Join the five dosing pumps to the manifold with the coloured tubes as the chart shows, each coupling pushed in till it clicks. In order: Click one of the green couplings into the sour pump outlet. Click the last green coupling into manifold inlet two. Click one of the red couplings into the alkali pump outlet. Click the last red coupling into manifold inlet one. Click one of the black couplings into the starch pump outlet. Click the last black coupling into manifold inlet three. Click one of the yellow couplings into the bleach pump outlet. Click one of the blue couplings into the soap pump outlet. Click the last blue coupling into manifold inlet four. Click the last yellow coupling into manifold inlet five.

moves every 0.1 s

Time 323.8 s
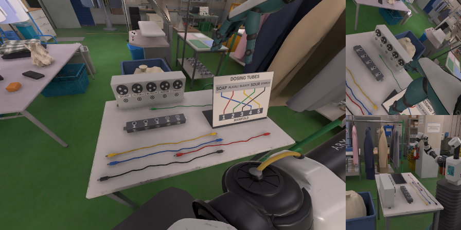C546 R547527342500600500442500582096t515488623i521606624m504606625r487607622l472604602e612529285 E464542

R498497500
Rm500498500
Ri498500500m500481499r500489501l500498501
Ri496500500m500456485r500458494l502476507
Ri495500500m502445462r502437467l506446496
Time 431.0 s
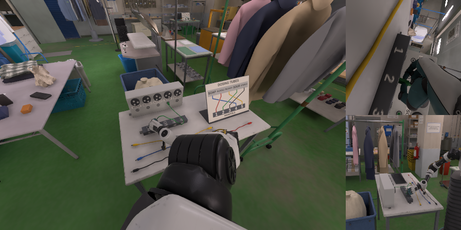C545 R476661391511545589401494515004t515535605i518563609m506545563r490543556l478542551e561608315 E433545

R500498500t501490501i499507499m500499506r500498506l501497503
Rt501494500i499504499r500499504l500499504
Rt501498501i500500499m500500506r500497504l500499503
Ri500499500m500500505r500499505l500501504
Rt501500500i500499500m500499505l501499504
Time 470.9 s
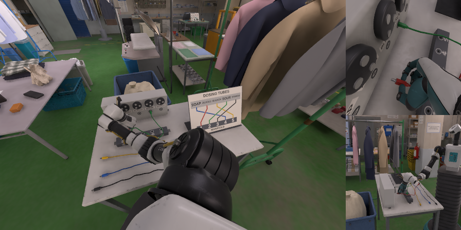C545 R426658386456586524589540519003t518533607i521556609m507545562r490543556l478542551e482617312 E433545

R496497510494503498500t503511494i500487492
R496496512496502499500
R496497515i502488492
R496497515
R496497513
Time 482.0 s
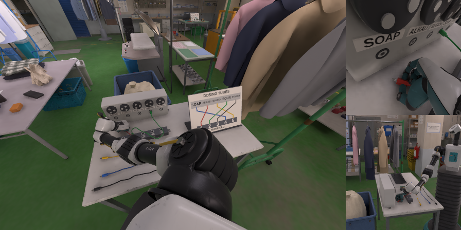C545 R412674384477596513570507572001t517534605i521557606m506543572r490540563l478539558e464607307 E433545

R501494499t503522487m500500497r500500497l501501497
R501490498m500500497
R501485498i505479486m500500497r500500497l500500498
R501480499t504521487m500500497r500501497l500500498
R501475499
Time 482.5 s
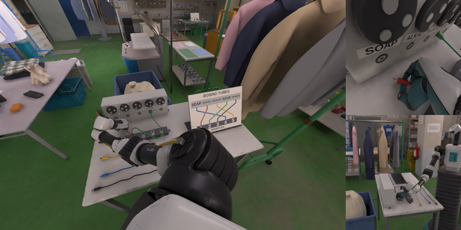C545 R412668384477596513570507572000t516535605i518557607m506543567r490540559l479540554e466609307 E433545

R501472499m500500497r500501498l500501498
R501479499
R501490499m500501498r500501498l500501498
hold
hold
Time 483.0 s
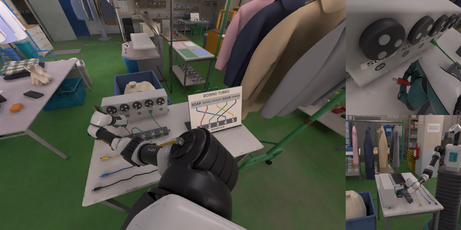C545 R412661385477596513570507572000t516535606i518557607m506544564r490542557l478541552e467610307 E433545

Rm500501499r499501499
R500498498
R500498497501499500500 B502500498
R500498495 B504501496
R500498493500499500500 B506501494
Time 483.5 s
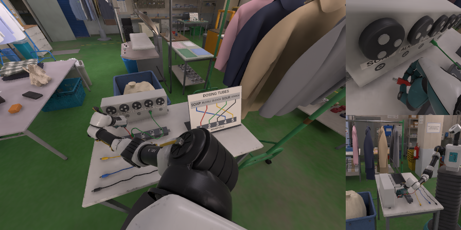C545 R412661383477596514569506572001t516535606i519557607m506545563r490543556l478541551e467611306 E433545

R499498491500498500500 B508501492
R499498490500498500500 B510501490
R500499489500498500500 B512502488
R499498487500497500500 B513502486
R499498486500497500500 B514502486
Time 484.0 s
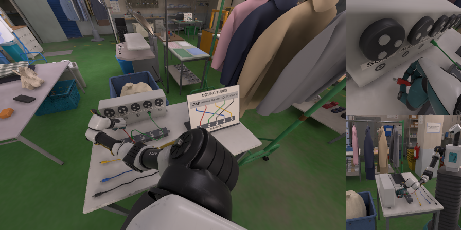C545 R411661378476596513566506575001t516535606i518557607m506545563r490543556l478541551e470614303 E433545

R500498485500497500500 B515502485
R501498486500497500500 B515502484
R500499486500497500500 B515502485
R500498486500497500500 B515502486
R501498486500497500500 B514502486
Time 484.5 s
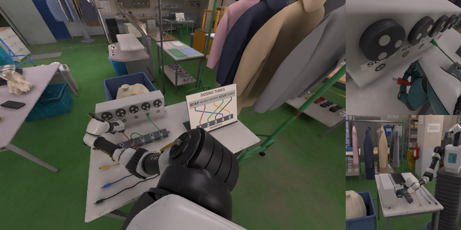C545 R411661371476596511561506579001t516535606i518557607m506545563r490543556l478541551e473618298 E433545

R501498488500497500500 B512502487
R501498489500498500500 B511502488
R501498490500498500500 B509501490
R500498492 B507501493
R501498495500499500500 B505501495
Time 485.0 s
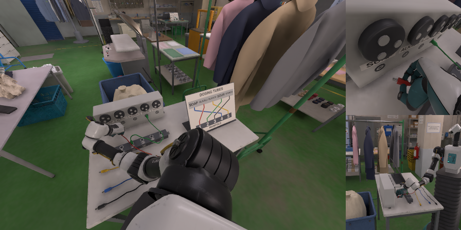C545 R411661366475596510559506581001t516535606i518557607m506545563r490543556l478541551e474621294 E433545

R501498497 B503500497
hold
hold
R509494499499511502500
R517490498498522505500
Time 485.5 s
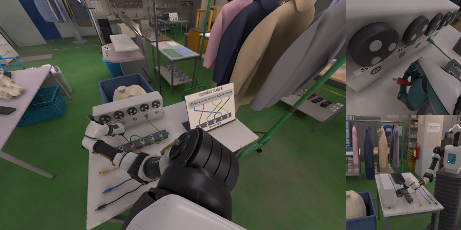C545 R413660366474596512566509574001t516535606i518557607m506545563r490543556l478541551e474621295 E433545

R521489496498526505500
R523492494499527504500
R525494492502527504500
R525497492504525503500
R515499500504517502500
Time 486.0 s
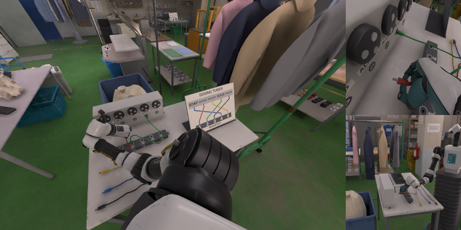C545 R425657364475593526592514537001t516535606i518557607m506545563r490543556l478541551e477623295 E433545

R503499508502509501500
R498498508
R499498503
hold
hold
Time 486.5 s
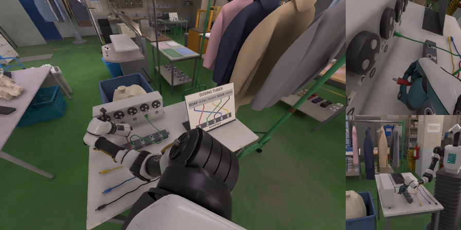C545 R425657367476593528593514533001t516535606i518557607m506545563r490543556l478541551e476621297 E433545

R497498508
R492499517
R491499520
R492498516
R493497514
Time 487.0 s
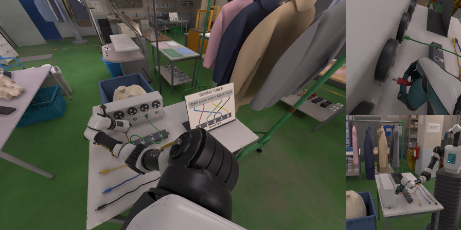C545 R421658375476593528593514533001t516535606i518557607m506545563r490543556l478541551e471616302 E433545

R494497512
R496498509
R497498506
R497498504
R497497502501500500500
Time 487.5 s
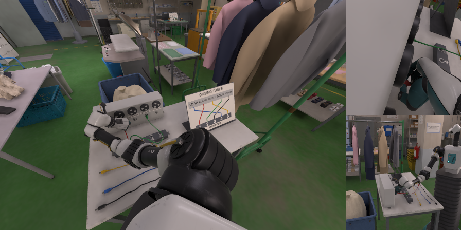C545 R419658380476593528593514533001t516535606i518557607m506545563r490543556l478541551e468612305 E433545

hold
hold
R497497503500501500500
R495497504500503500500
R495496505500503500500
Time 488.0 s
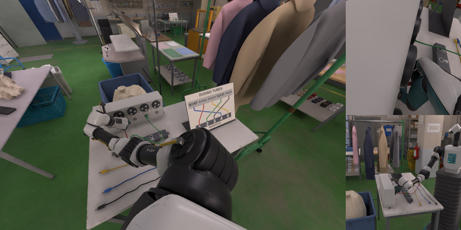C545 R418658381478593529594513530001t516536605i518557607m506545563r490543556l478541551e466609306 E433545

R495497504500503500500
R495496505
R494496505500501501500
R495496505500501501500
hold
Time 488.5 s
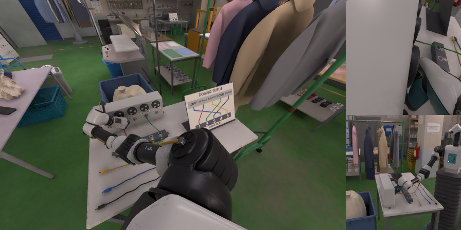C545 R417658382479593529595514527000t515536605i518558607m506545563r490543556l478541551e463606308 E433545

hold
R495496504
R494494505
R493493505
R492494504
R490495503
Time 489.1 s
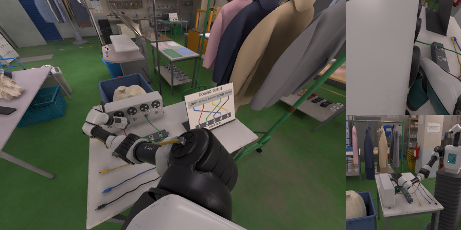C545 R417657382479593529596513526000t514537605i518558608m506545563r490543556l478541551e462606308 E433545

R491497503
R492498504
R495498505
R497498507
R498497507
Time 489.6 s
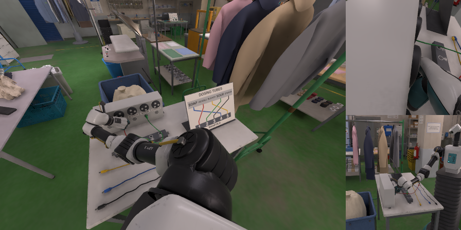C545 R417658382479593529595514526000t514537604i518558608m506545563r490543556l478541551e462605309 E433545

R498495507
R495495506
R494496503
R494495501
hold
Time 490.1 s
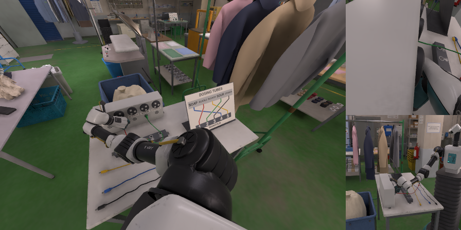C545 R417658383479593529595514527000t514537604i518558608m506545563r490543556l478541551e462605308 E433545

hold
R499498499
R499497498
R500497498
R501497497
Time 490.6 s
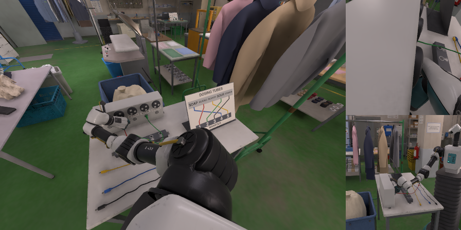C545 R418658382478593529595514527000t515537605i518558608m506545563r490543556l478541551e463606307 E433545

hold
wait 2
Rt502511494i502488494
Rt499500500i500499500
Rt500498500i500502500
Rt501496501i500503499
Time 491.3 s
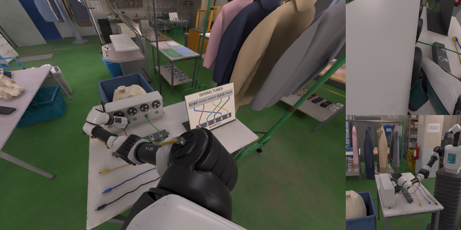C545 R418657382478593529595514527003t515535606i518560609m506545563r490543556l478541551e464607307 E433545

Rt501492500i499508499m500499503r500499502l500499501
Rt501491501i499508499m500499507r501497503l501497503
Rt501495501m500498507r500498506l501498505
Ri500501500m500499507r500499504
Rt501501500r500500503l500500502
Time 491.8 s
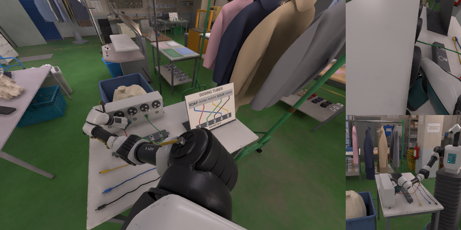C545 R418657381478593529595514527015t516526607i517569607m506543570r490540560l479539555e464607307 E433545

Rm500500503r500500502l500500502
Rr500500502
Rr500500502
R502495497r500500502l501500502
R503490495r500500502
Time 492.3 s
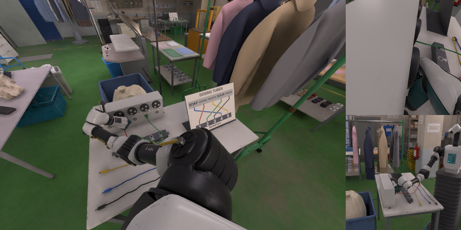C545 R418657381478593529595514527013t517527606i517568607m506543574r490540564l479539558e464607307 E433545

R505485493r500500502
R506482491l500500501
R509481485
R512480477
R512484478
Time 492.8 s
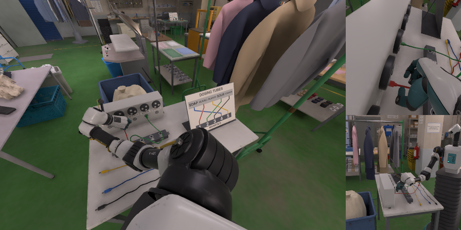C545 R422648374478593529595514527013t517527606i517568607m506543574r490540566l479539560e469614303 E433545

R506492488
R502497496
R500499499
hold
hold
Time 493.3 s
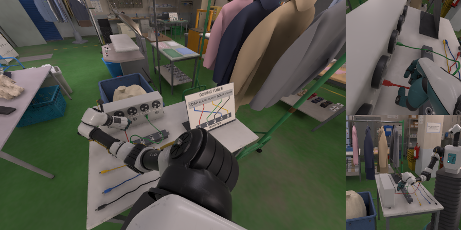C545 R423647372478593529595514527013t517527606i517568607m506543574r490540566l479539560e470615302 E433545

R503488503501493497500
R506477508502486494500
R509470511502480491500
R510468512502478489500
R511468512501477488500
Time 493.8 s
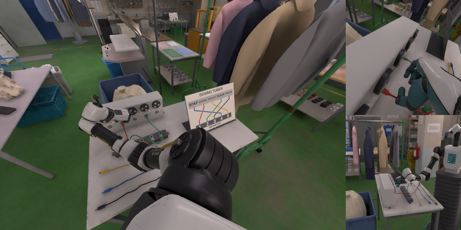C545 R427635377483595526584500555013t517527606i517568607m506543574r490540566l479539560e473616304 E433545

R512470513500477488500
R512475513499477488500
R513478514498477488500
R513481515496477488500
R512484516495477488500
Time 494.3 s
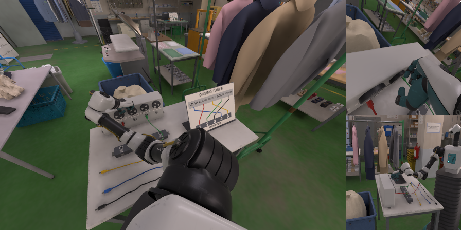C545 R434624385496599516552489585013t517527606i517568607m506543574r490540566l479539560e479616311 E433545

R512487516494477489500
R512488515494477489500
R512490515494478489500
R512491515494478489500
R513492515494477489500
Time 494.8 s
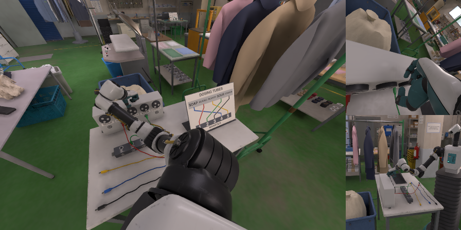C545 R441619394512599506511493599013t517527606i517568607m506543574r490540566l479539560e487612322 E433545

R513492515495477490500
R513492515495476490500
R513493514495476490500
R513493514495476490500
R513493513495477490500
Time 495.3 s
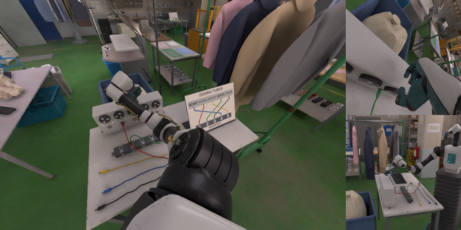C545 R448616402529596505467505594013t517527606i517568607m506543574r490540566l479539560e496607331 E433545

R513493513495477491500
R513494512495477492500
R514494512496477492500
R512494510497479493500
R507495506498486496500
